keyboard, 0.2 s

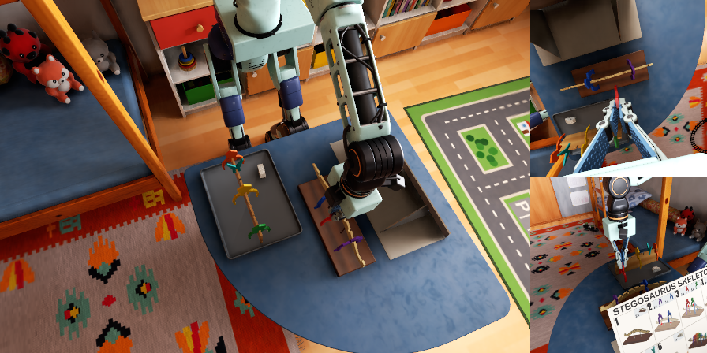R 173 720 230, 0 100 0, 34 0 -94, 5. Base. Camera 949, 0 91 41, 100 0 0

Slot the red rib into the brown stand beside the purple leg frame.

> d36 f16 s6 x5
